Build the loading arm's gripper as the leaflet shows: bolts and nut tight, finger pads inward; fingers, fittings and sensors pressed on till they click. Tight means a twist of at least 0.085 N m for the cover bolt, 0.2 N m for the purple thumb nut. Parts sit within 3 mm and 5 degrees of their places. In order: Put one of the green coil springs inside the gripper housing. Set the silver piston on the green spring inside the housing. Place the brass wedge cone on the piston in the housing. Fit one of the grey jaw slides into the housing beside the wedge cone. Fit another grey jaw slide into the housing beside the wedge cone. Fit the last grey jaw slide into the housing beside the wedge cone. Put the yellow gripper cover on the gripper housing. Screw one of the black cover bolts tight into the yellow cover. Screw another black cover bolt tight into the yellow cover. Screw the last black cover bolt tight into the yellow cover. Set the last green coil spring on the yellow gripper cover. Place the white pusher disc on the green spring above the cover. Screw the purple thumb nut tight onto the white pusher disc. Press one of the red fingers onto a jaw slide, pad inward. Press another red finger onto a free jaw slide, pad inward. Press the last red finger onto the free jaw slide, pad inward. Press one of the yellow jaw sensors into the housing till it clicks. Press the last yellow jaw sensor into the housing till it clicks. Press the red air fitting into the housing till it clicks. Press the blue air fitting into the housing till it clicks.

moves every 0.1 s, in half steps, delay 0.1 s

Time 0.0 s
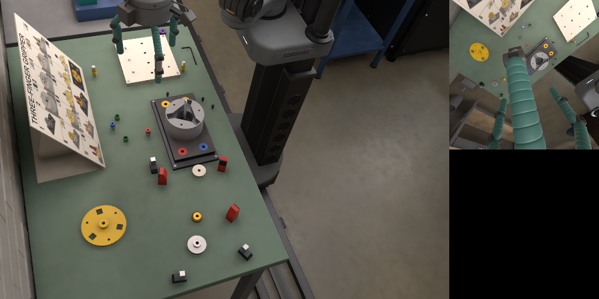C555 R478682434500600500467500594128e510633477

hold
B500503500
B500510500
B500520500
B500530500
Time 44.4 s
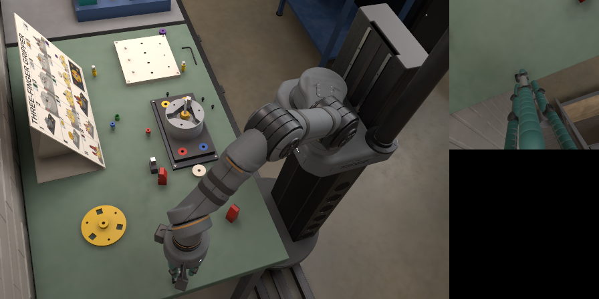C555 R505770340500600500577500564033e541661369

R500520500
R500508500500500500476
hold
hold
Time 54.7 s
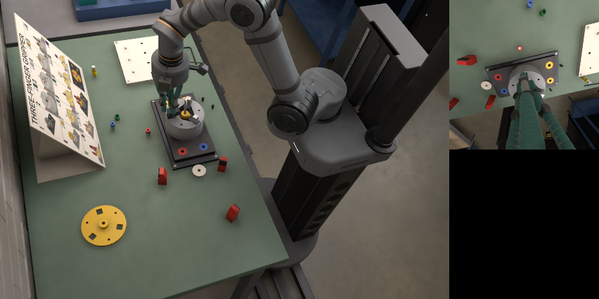C555 R489749454500600500423500564017e530638435

hold
hold
hold
R500506500
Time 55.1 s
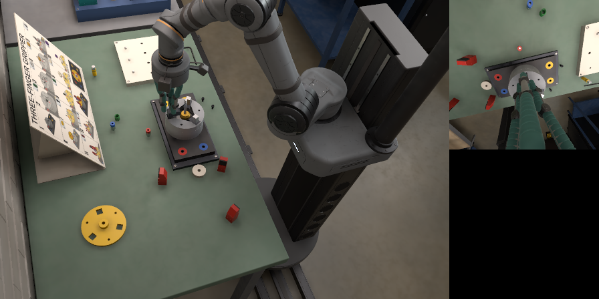C555 R489749454500600500424500564017e530638435

R501514502498500501500
R500520500
R500522500
R500524500
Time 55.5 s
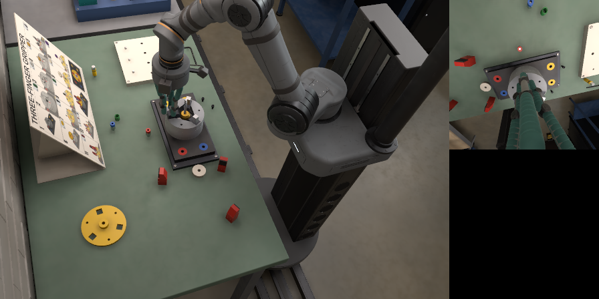C555 R489754454500600499423500564017e528640436

R500522500
R500512500
hold
hold
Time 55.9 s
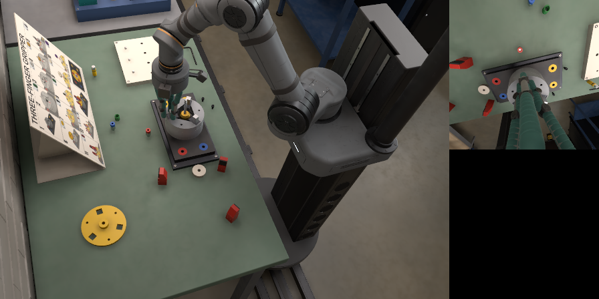C555 R489756454500600499424500565017e526641437

R500502500500500500514
R500502500500500500508
R500500500
hold
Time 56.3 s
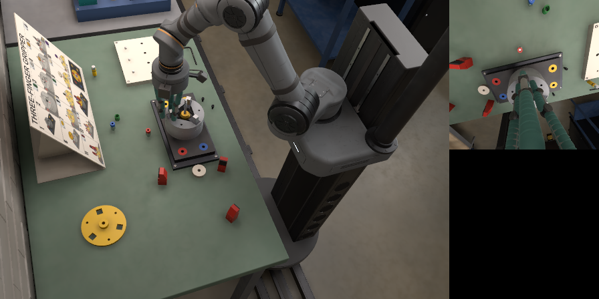C555 R489757454500600499424500565025e526641437

R500490500
R500474500
R497458495
R493446485
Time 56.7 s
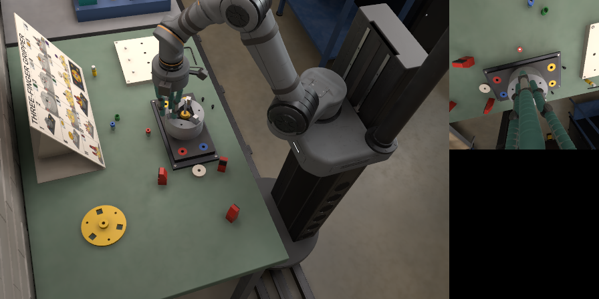C555 R489753454500600499424500564025e528640436

R481456462500500500516
R470488432
R459516406
R452530391
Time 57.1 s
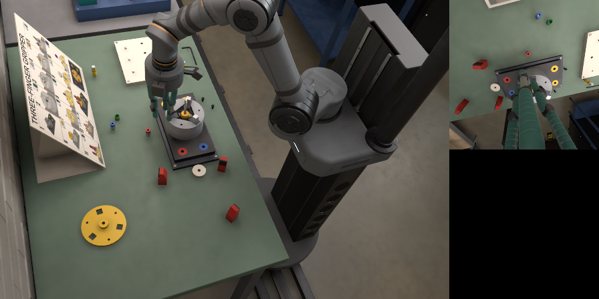C555 R484747444500600500424500565035e530637431

R450532388
R450532388
R450534388
R449534386
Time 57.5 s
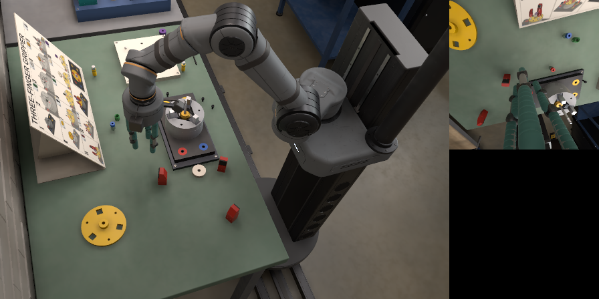C555 R473753420501600500424500565041e521644419

R449534386
R449534386
R450534388
R448534389
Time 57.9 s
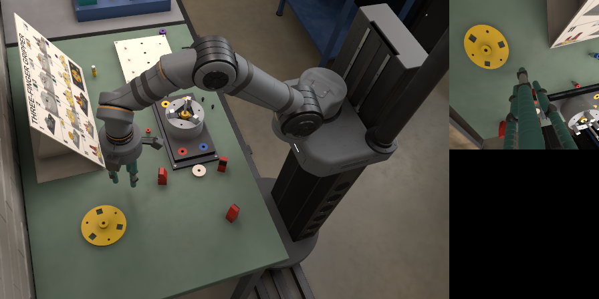C555 R462761396501600501424500565041e512655406

R452534395498500501500
R458534408
R469534434
R482536467
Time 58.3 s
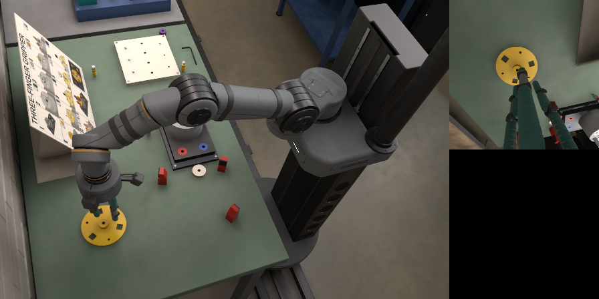C555 R453768375501600501424500565041e504671394

R491528489
R495514499
hold
hold
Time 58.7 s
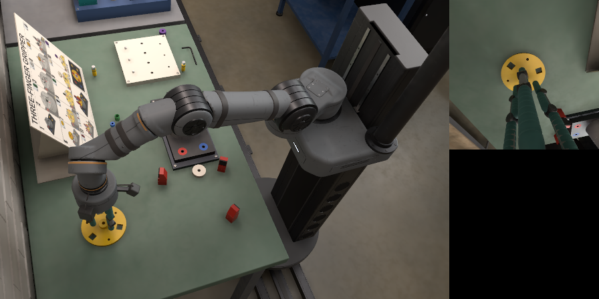C555 R451773372500600500424500565041e501677392

hold
hold
R497510499
R496518498
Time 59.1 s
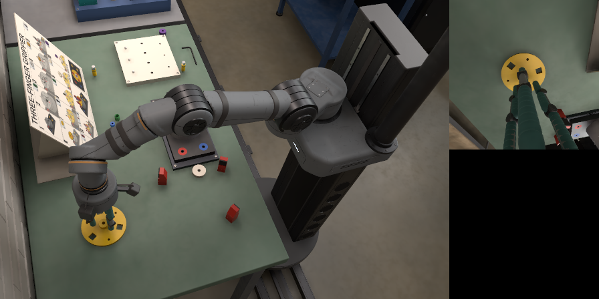C555 R451773372500600500424500565041e502677392

R496522498
R499520498
R500512500
R500504500500500500475
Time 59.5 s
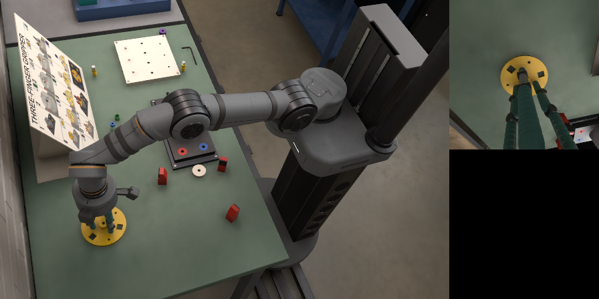C555 R451777372500600500424500565041e500680392

hold
hold
hold
hold
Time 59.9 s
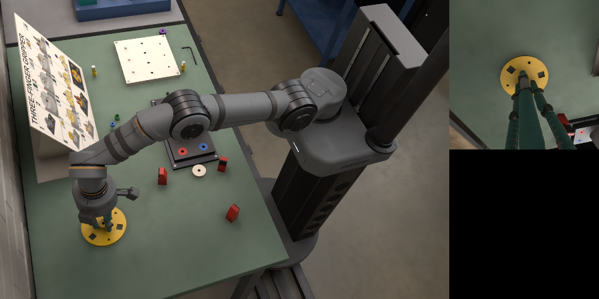C555 R450777372500600500424500565025e500681392

hold
R500498500
R501484502
R503466505e513480502
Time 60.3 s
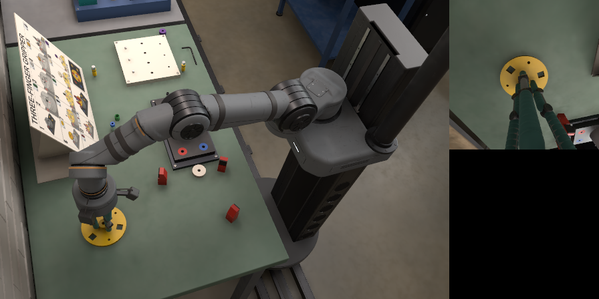C555 R451777372500600500424500565025e500680392

R513446525501504502500
R528434549501510502500
R541436575500516500500
R553446594501518497500
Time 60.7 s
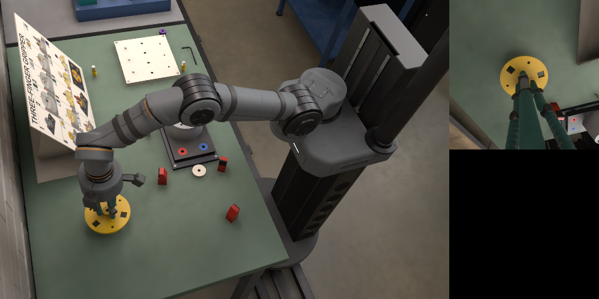C555 R454766379499600500427499568025e505670395

R558452603501520497500
R560454602501522497500
R559454600502520496500
R558452603502520496500
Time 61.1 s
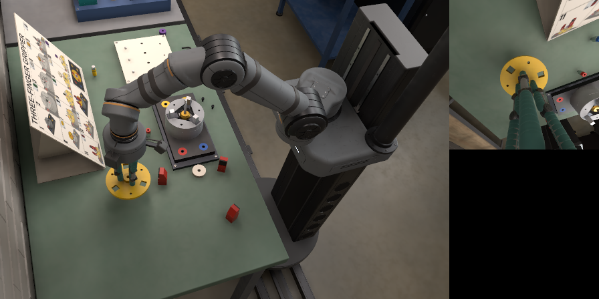C555 R469754403499600499440500580025e519649408

R557452601503520498500
R557454601502522499500
R557454601501522497500
R555454602501520497500
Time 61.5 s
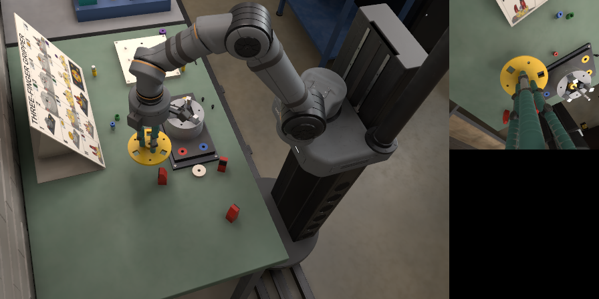C555 R481744424499600499453500588025e531638419

R556452604502520496500
R557454601501520497500
R554454600501520497500
R553460599501520497500
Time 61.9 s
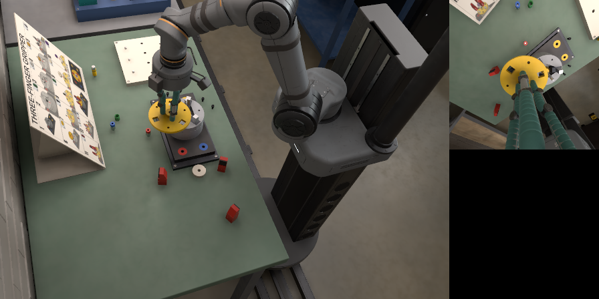C555 R494734445499600499466500594025e542632427

R544482579501516497500
R533508557502512499500
R518526533
R507528512502502499500
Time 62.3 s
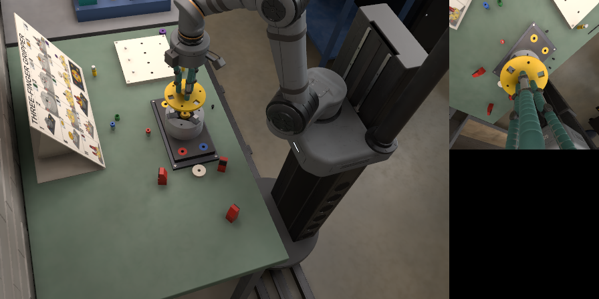C555 R501734458499600500474500597025e545630431

R499520503
hold
hold
hold
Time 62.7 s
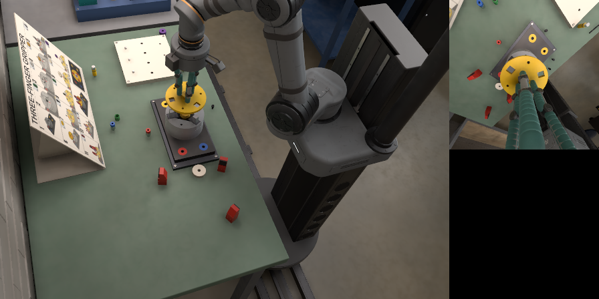C555 R501738458500600500475500597025e543631433

hold
R502506499500504500500
R502516499
R500526500500504500500
R499534503e487518506
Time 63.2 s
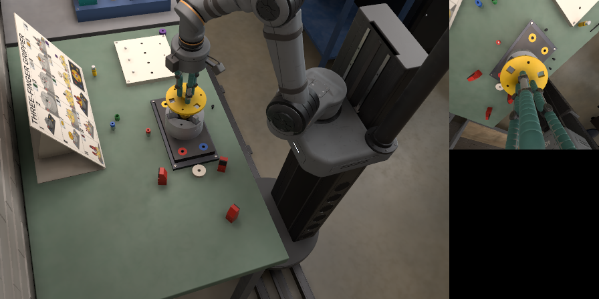C555 R501739458500600500476500597025e542632433

R501554502e478522514
R500566500e470528516
R500556500e476520515
R500536500e481514511
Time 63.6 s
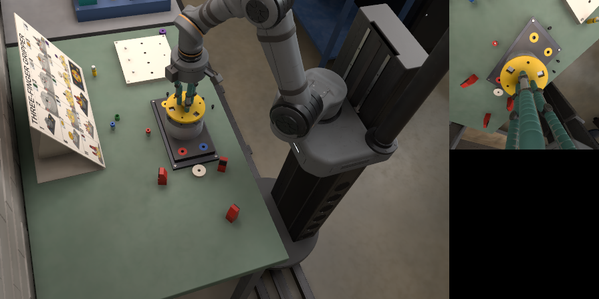C555 R501752458500600500477500597025e536637437

R500516500e493508504
hold
hold
hold
